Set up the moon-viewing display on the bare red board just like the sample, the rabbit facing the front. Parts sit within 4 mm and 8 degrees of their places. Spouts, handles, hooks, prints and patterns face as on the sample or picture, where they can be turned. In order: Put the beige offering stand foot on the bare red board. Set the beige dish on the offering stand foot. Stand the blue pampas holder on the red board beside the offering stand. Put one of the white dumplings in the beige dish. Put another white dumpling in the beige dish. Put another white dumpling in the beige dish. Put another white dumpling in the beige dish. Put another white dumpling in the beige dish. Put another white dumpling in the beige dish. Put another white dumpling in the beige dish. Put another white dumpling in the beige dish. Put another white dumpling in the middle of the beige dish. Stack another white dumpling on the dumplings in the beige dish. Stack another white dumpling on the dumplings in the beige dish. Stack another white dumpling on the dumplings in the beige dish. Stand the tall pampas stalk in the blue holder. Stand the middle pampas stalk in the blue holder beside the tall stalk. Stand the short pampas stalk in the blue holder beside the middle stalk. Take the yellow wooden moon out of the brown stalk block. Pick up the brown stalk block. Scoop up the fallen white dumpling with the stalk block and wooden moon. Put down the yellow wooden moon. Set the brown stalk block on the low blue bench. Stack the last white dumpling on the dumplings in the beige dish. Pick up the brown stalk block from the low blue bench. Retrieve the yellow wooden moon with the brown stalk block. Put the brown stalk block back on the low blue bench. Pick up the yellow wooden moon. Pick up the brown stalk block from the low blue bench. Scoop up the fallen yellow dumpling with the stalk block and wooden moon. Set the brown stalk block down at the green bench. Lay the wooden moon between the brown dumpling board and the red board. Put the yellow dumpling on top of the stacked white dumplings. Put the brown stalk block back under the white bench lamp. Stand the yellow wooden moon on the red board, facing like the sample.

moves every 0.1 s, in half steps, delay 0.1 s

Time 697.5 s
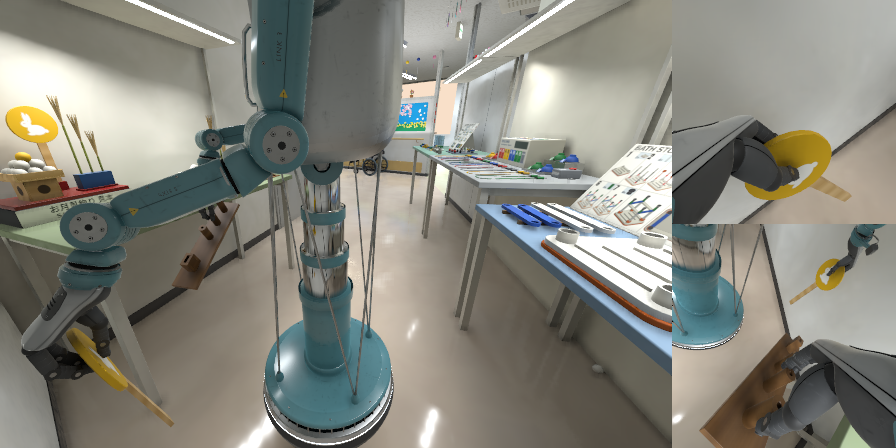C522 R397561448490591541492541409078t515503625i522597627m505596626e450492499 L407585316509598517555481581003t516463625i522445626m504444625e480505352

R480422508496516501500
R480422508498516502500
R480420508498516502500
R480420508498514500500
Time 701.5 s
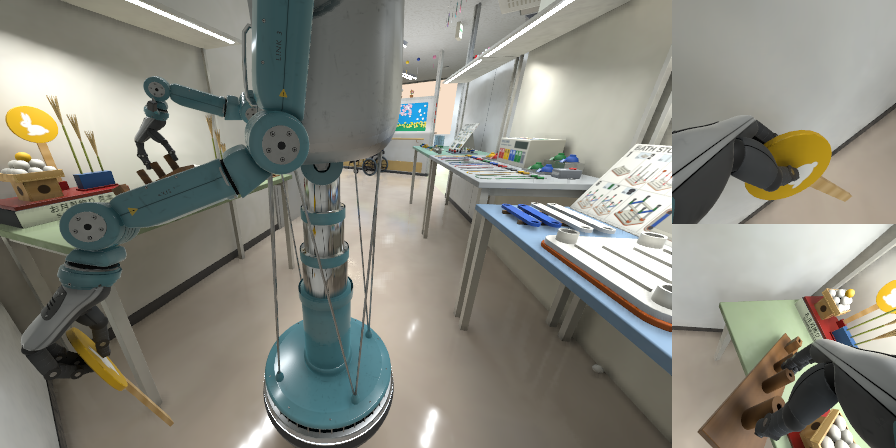C522 R355524456527596510404527493079t515502625i521596627m505595626e428482487 L407585316509598516555481581003t516463625i522445626m504444625e480505351

Le511502467
R500498500 Li497516493m501509495
hold
hold
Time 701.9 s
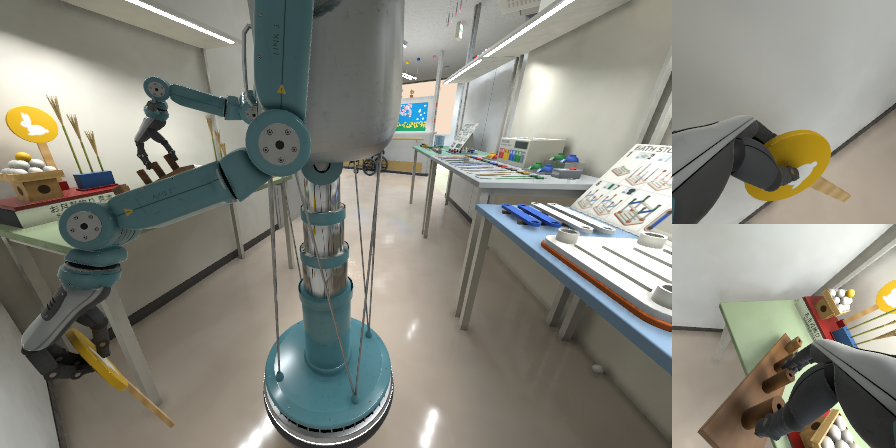C522 R355524456527596510404527493079t515502625i521596627m505595626e428483487 L407585316509598516555481581003t516463625i520444626m505445625e482506345

Li501514495m500506497 B502499500
B512497501
B526492502
Li500515494 B539488503
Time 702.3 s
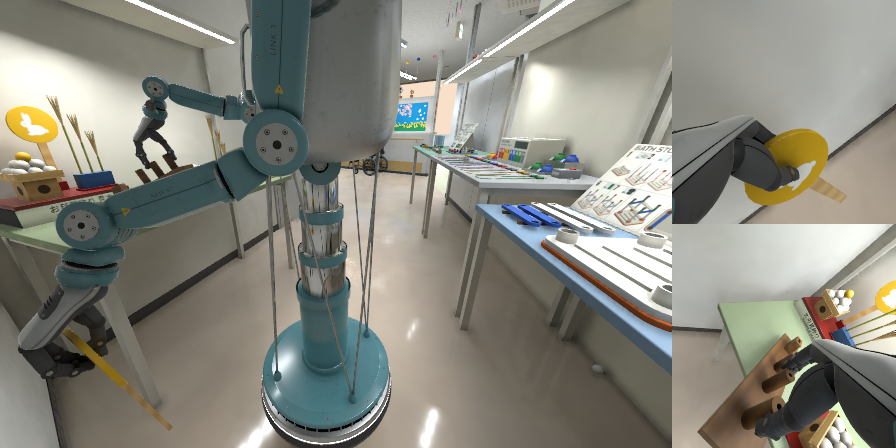C522 R352524456526596510404527493079t515502625i521596627m505595626e426483487 L404585316508598517555482581003t516463625i521444626m505445624e480506345

B544487503
B540489503
Li498515493 B528492502
L504498499500500500500 B512496501
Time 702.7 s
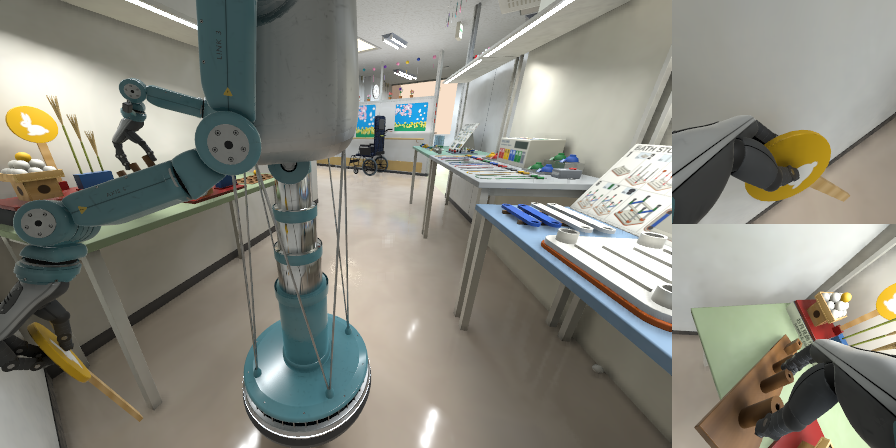C522 R332525459527596510404528492078t515502625i521595627m505595626e408483490 L386585319509598517554481582003t516463625i522445626m505445625e463506349

hold
hold
hold
hold
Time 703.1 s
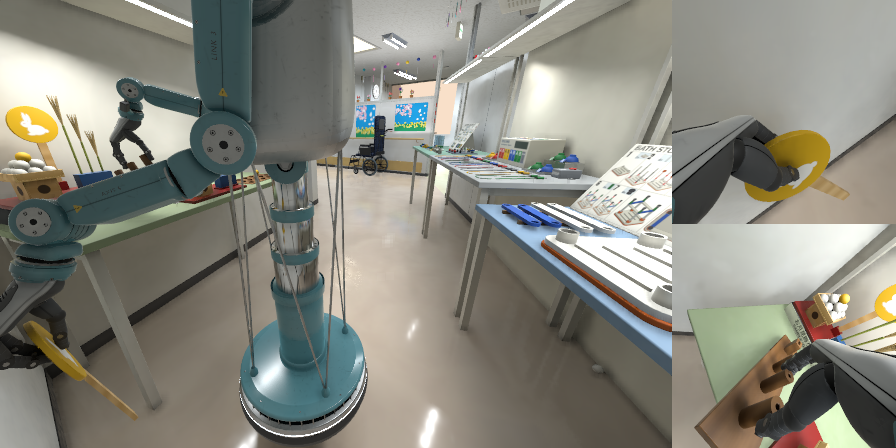C522 R332524459526596510404527492078t515502625i521595627m505595626e405483491 L386585320509598517554481582003t516463625i521445625m505445625e460506350

hold
Ri499499500m500491500
hold
hold
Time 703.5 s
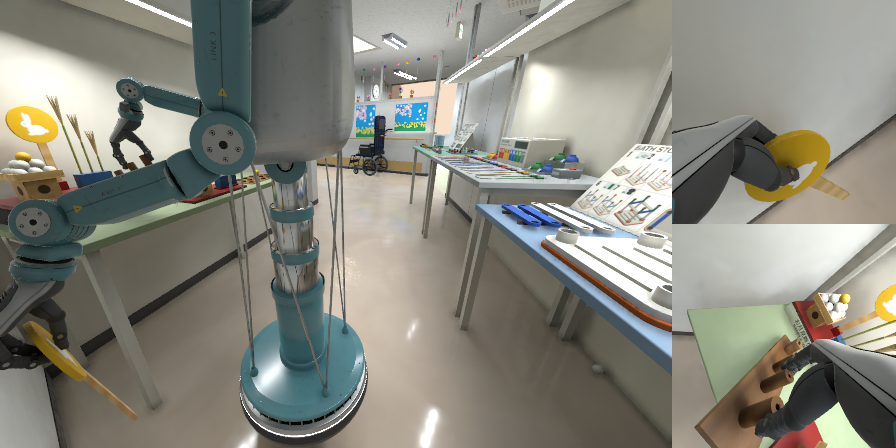C522 R331524459527596510404527492078t515502625i521595627m505595626e405483491 L385585320509598517554481582003t516463625i521445625m505445625e460506350

R498508498502500502500
R498516498504498503500
R499522496505496503500
R497524495507496505500
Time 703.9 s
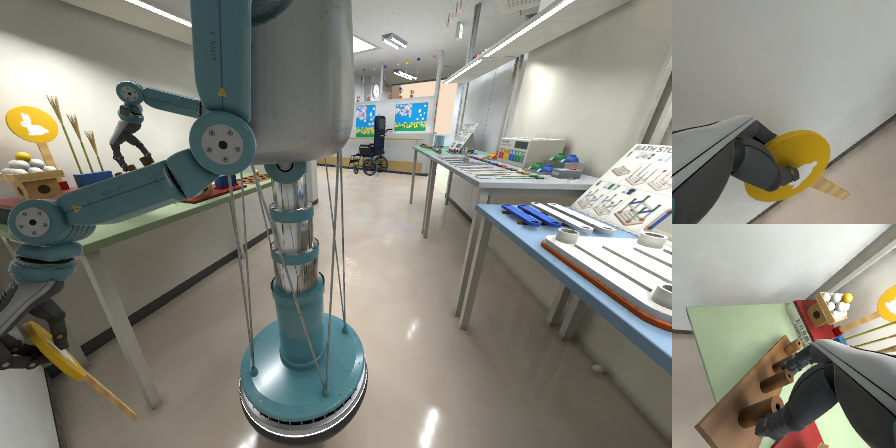C522 R331527459526596512404527491078t515502625i521595627m505595626e405483490 L385585320509598517554481582003t516463625i521445625m505445625e460506350

R501528494507498507500
R505528495504498509500
R513528496502498513500
R518530500501500515500
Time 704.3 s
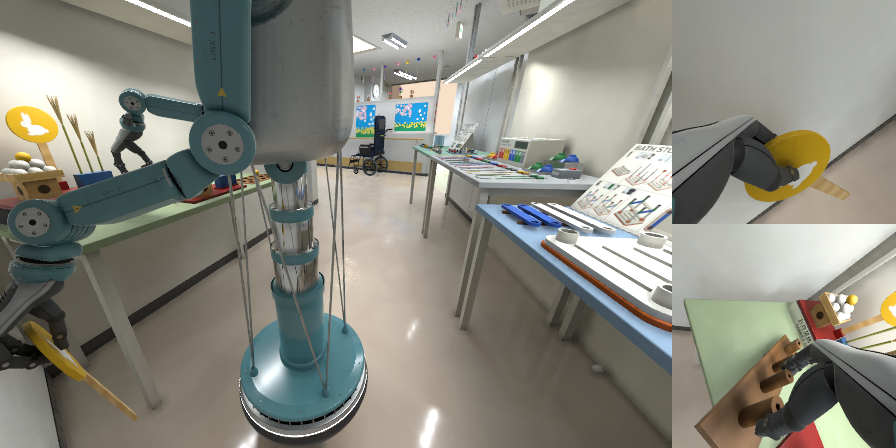C522 R331533458521596516403523490078t515502625i521595627m505595626e407485489 L385585320509598517554481582003t516463625i521445625m505445625e460506350

R522530500501500515500
R520530500501500515500
R520532500501500516500
R518532500501500516500
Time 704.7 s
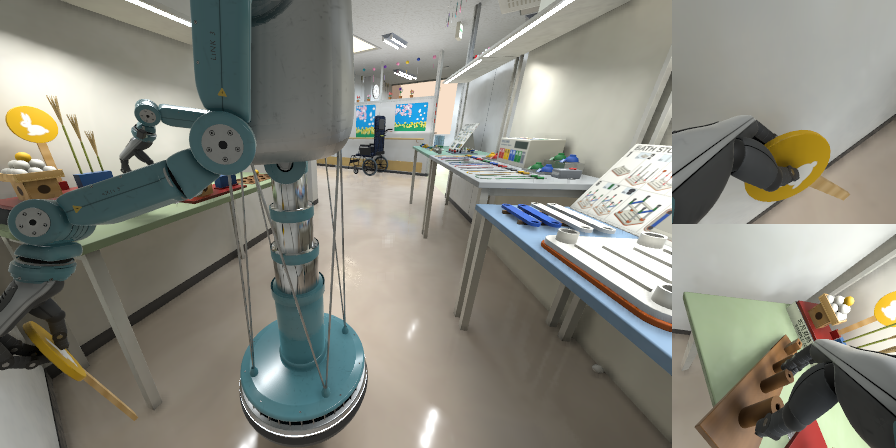C522 R335540458511598517401513491078t515502625i521595627m505595626e414490492 L385585320509598517554481582003t516463625i521445625m505445625e460506350

R518532500499500516500
R518532500499500516500
R518532500501500516500
R518532500501500515500
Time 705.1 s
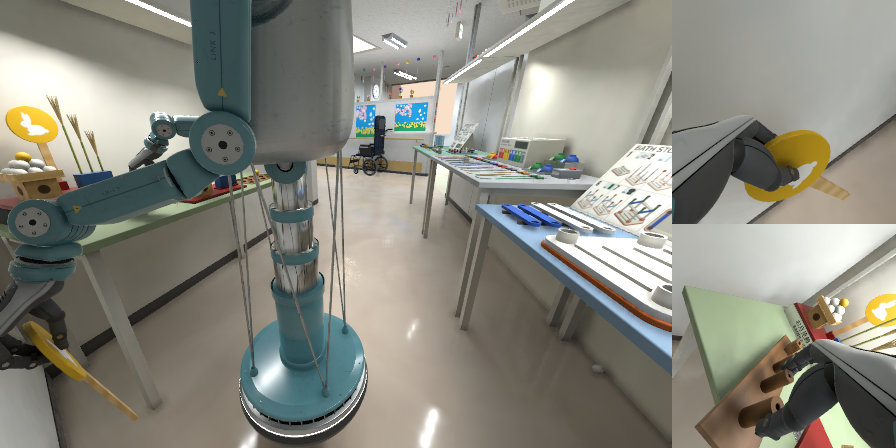C522 R339547458500599516400501491078t515502625i521595627m505595626e422494494 L385585320509598517554481582003t516463625i521445625m505445625e460506350

R515530499501500515500
R513528498500500512500
R510526500500502512500
R510524500500500512500
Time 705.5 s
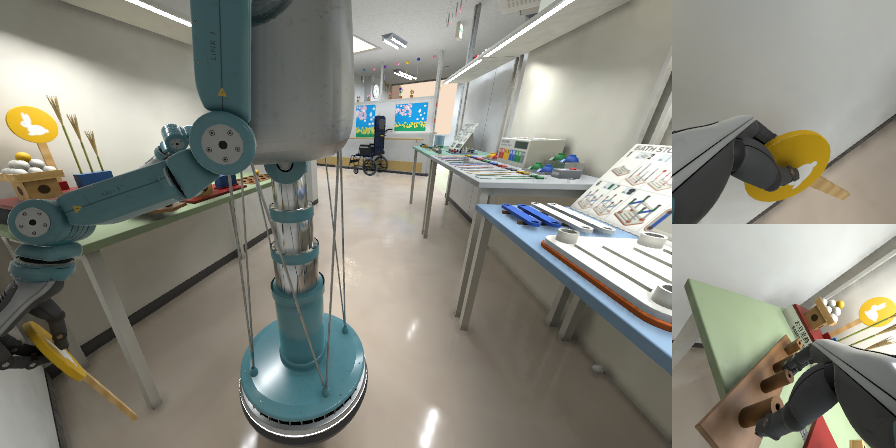C522 R341553458491598517401492491078t515502625i521595627m505595626e428497495 L385585320509598517554481582003t516463625i521445625m505445625e460506350

R508520500500500510500
R506514499500500508500
R504510499
R502506500501500504500
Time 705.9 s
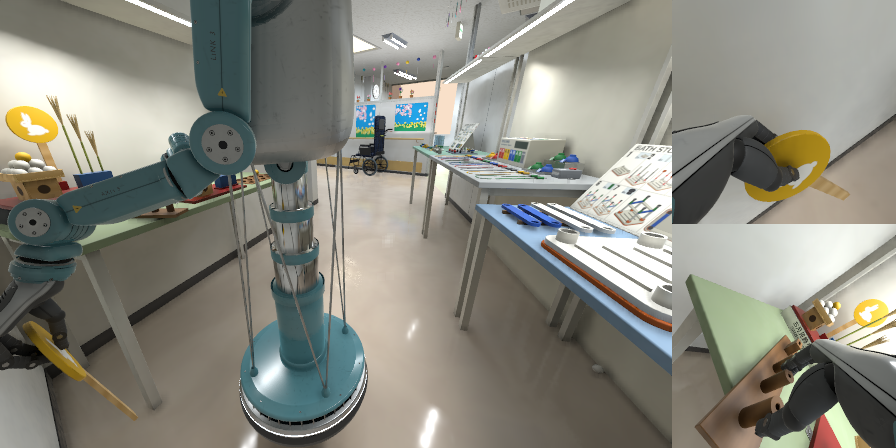C522 R343557458484597517401486491078t515502625i521595627m505595626e433499494 L385585320509598517554481582003t516463625i521445625m505445625e460506350

R502502500
hold
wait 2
R500500500
hold
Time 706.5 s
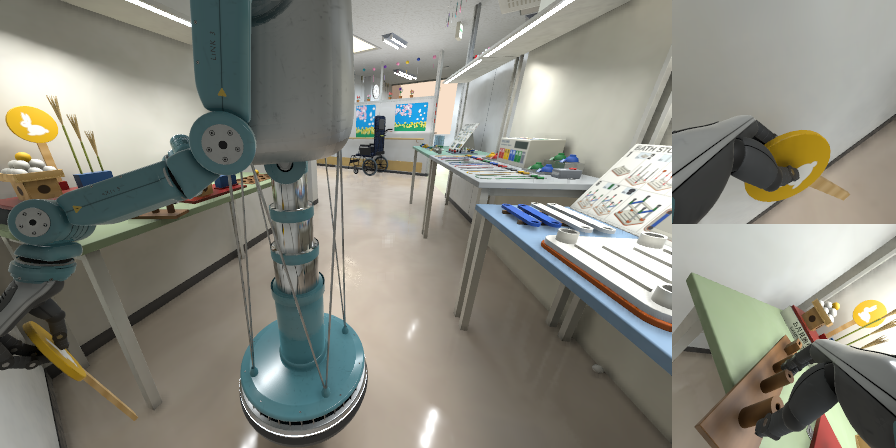C522 R343558458483597517402485491078t515502625i521595627m505595626e433499493 L385585320509598517554481582003t516463625i521445625m505445625e460506350

R500502500
hold
Lt502478491i499514494m499506497
hold
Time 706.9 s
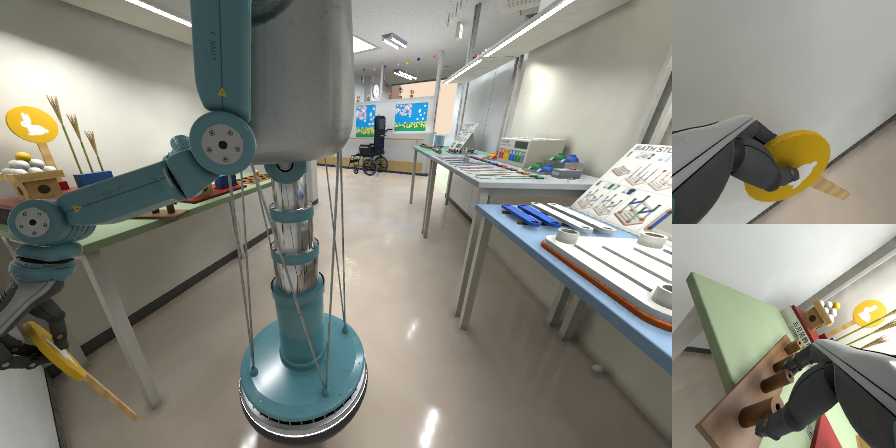C522 R343559458483597517402484491078t515502625i521595627m505595626e433499493 L385585320509598517554481582003t516463625i521445625m505445625e460506350

hold
R500502500t500509501i500499500m500495500
Rt500499500i500501500m500499500
Rm500501500
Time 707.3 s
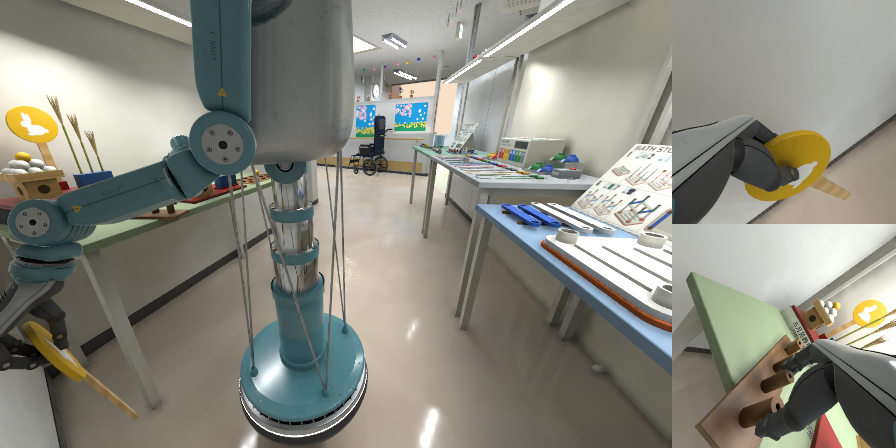C522 R343559458483597517402484491080t515501625i521595627m504595626e433499493 L385585319509598517554481582003t516463625i522445626m504445625e460506350

Rt500499500i500502499m500502500
Rt500499500m500503500
Rt500498500m500503500
Rt500492499i500506498m500506499
Rt501490498i500511497
Rt500493499i500514496m500504500
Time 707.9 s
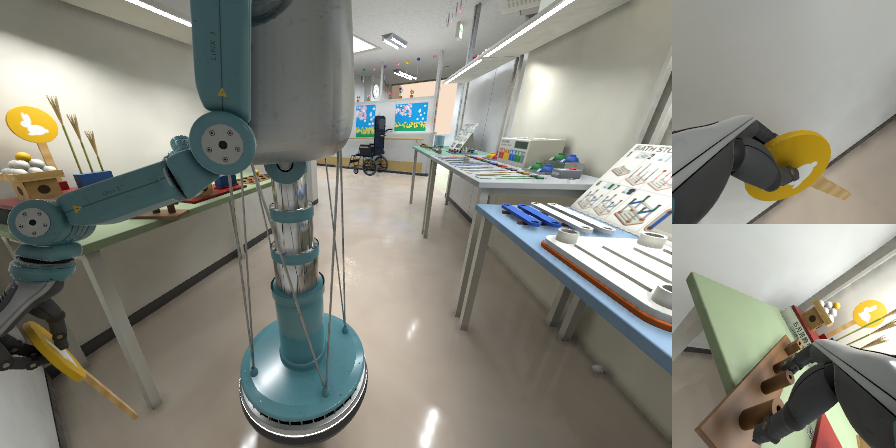C522 R343559458483597517402484491089t515495625i521595627m504601626e433499493 L385585319509598517554481582003t516463625i522445626m504445625e460506350

Ri500510497m500502500
Ri500503499
hold
hold
Ri500498501
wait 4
R500496500
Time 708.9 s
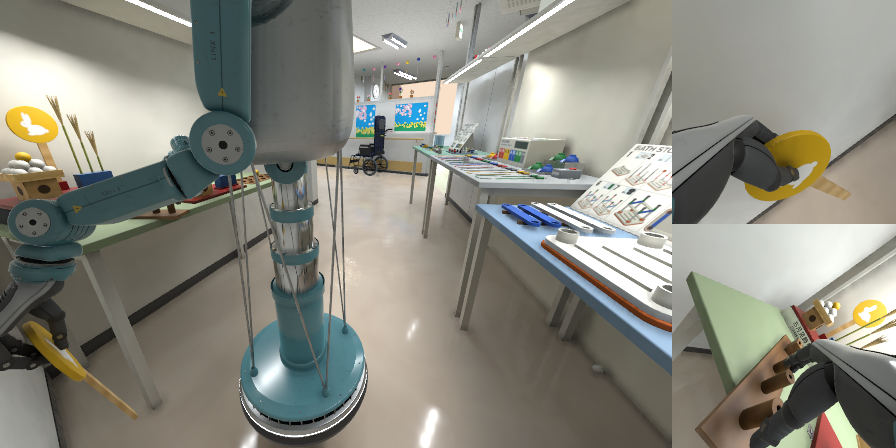C522 R343559458483597517402484491096t515490624i521604625m504604626e433499493 L385585320509598517554481582003t516463625i522445626m504445625e460506350

R500492500
R500486500
R500478500
R500470500
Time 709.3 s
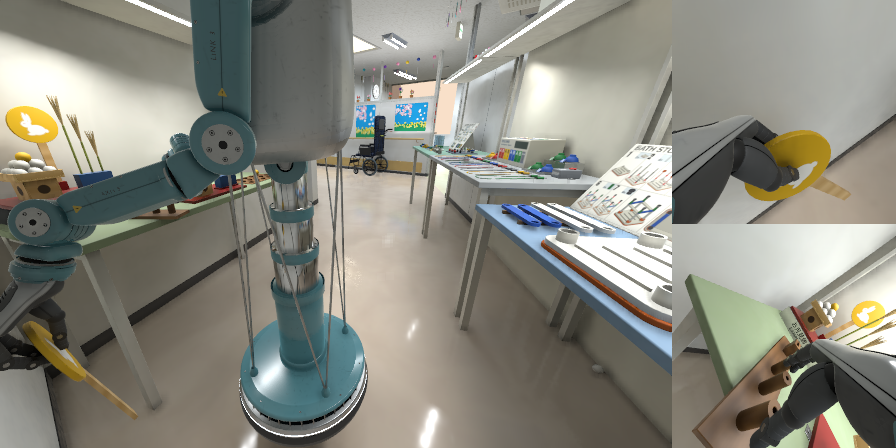C522 R343557458483597517402484491096t515490624i521604625m504604626e434499494 L385585320509598517554481582003t516463625i522445626m504445625e460506350

R500464500e493492517
R500466500
R500470500
R500478500
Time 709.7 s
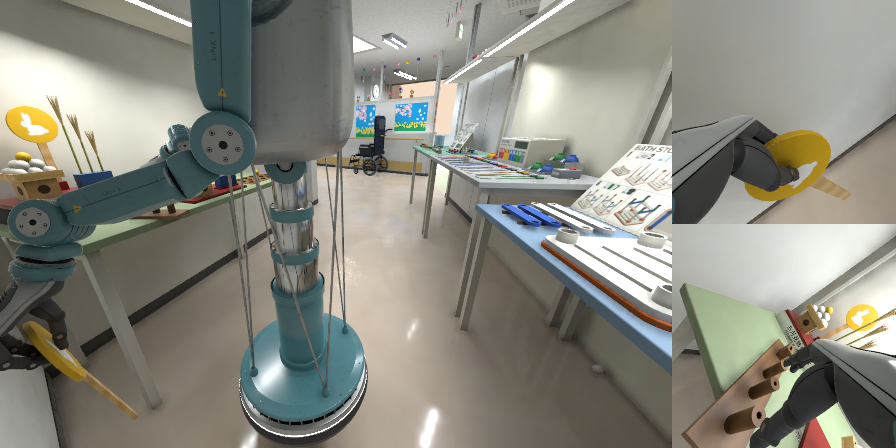C522 R343550458483597517402484491096t515490624i521604625m504604626e433498496 L385585320509598517554481582003t516463625i522445626m504445625e460506350

hold
hold
hold
R510498500t500508501i500493501m500495500
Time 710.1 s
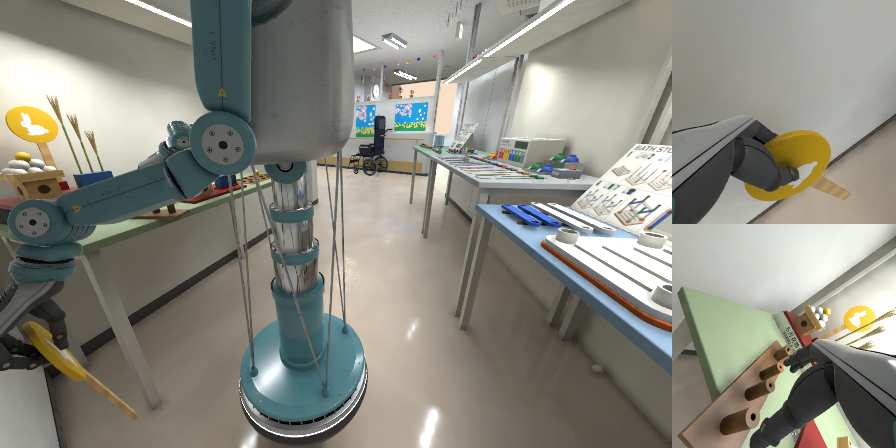C522 R343548458483597517402484491096t515490624i521604625m504604626e432497497 L385585320509598517554481582003t516463625i522445626m504445625e460506350

R520496500t500513501i500488501m500490500
R531494500t500513500i500488500m500489500
R537494499t500510500i500490500m500489500
R537494499t500510500i500490500m500488500
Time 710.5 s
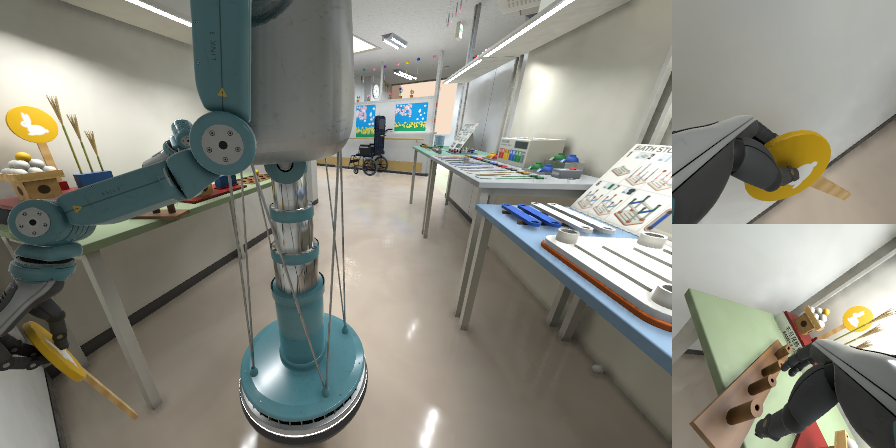C522 R348546458483597517402484491074t515503625i521591626m504594626e435498499 L385585320509598517554481582003t516463625i522445626m504445625e460506350

R536494501t500513500i500489500m500488500
R537494499t500512500i500490500m500488500
R537494499t500510500i500489500m500488500
R537494499t500500499i500498500m500499500
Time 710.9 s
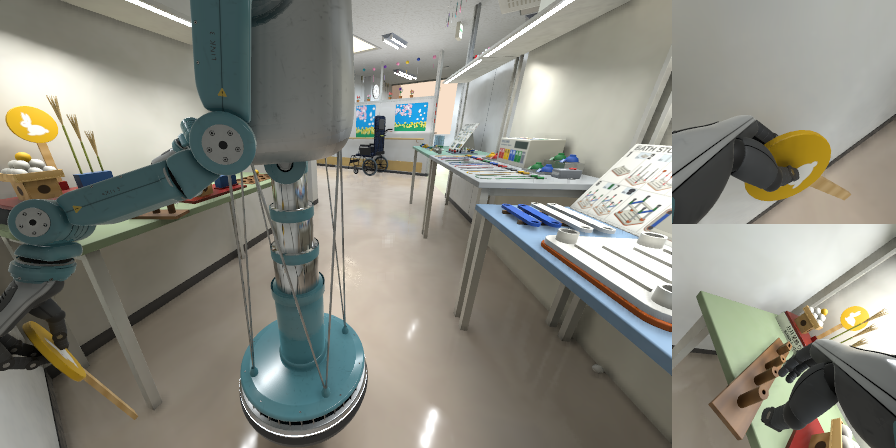C522 R356545457483597517402484491047t515517625i521578626m504579626e441498501 L385585320509598517554481582003t516463625i522445626m504445625e460506350

R537494499t501507499i500494499m500497499
R533494498t500502500i500497500m500497500
R527494499t500503499i500495499m500497499
R516498501t501509498i500492498m500495499
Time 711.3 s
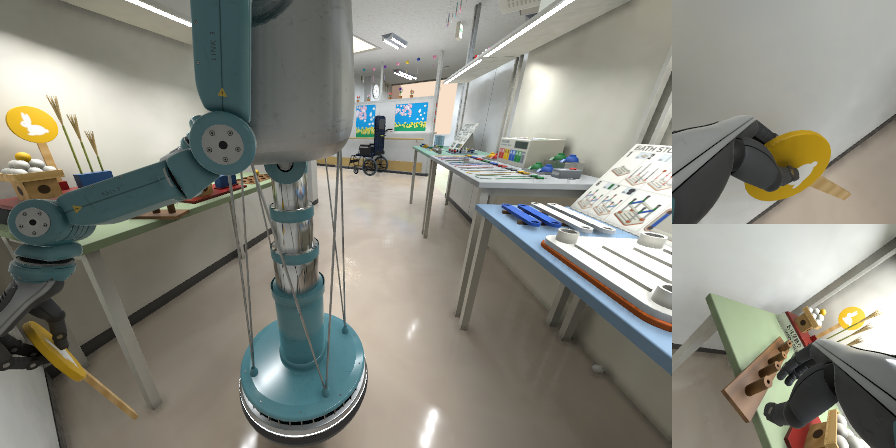C522 R363544457483597517402484491037t515521624i521572625m504574625e447498503 L385585320509598517554481582003t516463625i522445626m504445625e460506350

Rt500500501i500501500m500499500
Rt500498501
hold
hold
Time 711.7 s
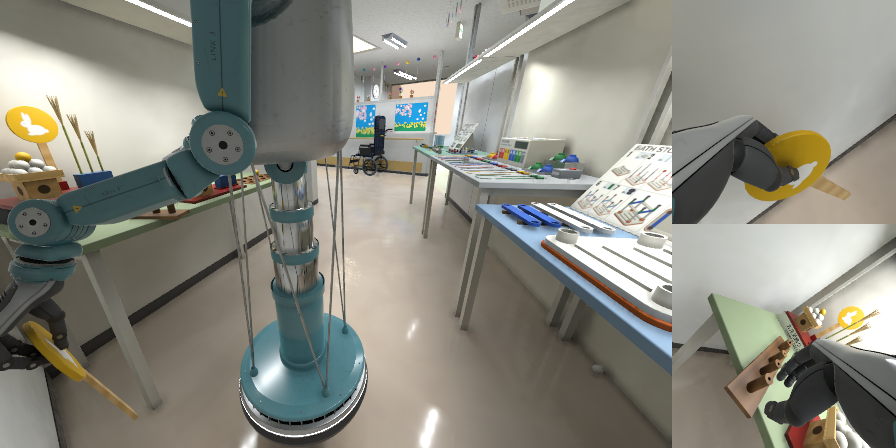C522 R364544458483597517402484491034t515523624i521572625m504572625e448498504 L385585319509598517554481582003t516463625i522445626m504445625e460506350

R500502498502498498500
R504510501511492498500 Lt501478491i498515494m501506498
R508518502521482496500
R509528504531472496500e496498501
